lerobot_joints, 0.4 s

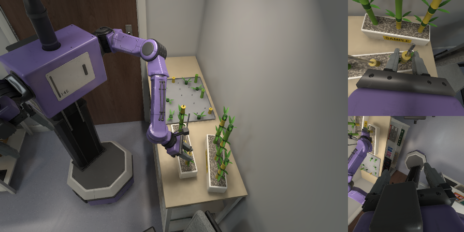R joints 154 68 67 103 -3 -132 101, 401 -292 526, 14 26 -96, -17 -94 -28, 94. L joints 105 7 45 76 47 73 93, 670 125 149, 61 36 -71, 51 -86 0, 36. Torso joints 832. Base. Camera 856 -340 1014, -33 54 -77, 81 59 6
{"right_j1.pos": 153.9, "right_j2.pos": 68.0, "right_j3.pos": 67.3, "right_j4.pos": 103.1, "right_j5.pos": -2.8, "right_j6.pos": -131.5, "right_j7.pos": 100.9, "right_grip.pos": 100, "left_j1.pos": 104.7, "left_j2.pos": 6.7, "left_j3.pos": 44.9, "left_j4.pos": 75.8, "left_j5.pos": 47.1, "left_j6.pos": 72.7, "left_j7.pos": 93.0, "left_grip.pos": 38, "t1.pos": 831.8, "forward.pos": 0.0, "left.pos": 0.0, "turn_left.pos": 0.0}

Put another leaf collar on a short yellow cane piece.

{"right_j1.pos": 153.9, "right_j2.pos": 68.1, "right_j3.pos": 67.3, "right_j4.pos": 103.1, "right_j5.pos": -2.8, "right_j6.pos": -131.6, "right_j7.pos": 100.9, "right_grip.pos": 100, "left_j1.pos": 107.3, "left_j2.pos": 6.5, "left_j3.pos": 45.1, "left_j4.pos": 81.4, "left_j5.pos": 46.4, "left_j6.pos": 75.6, "left_j7.pos": 95.7, "left_grip.pos": 38, "t1.pos": 831.9, "forward.pos": 0.2, "left.pos": 0.0, "turn_left.pos": 0.0}
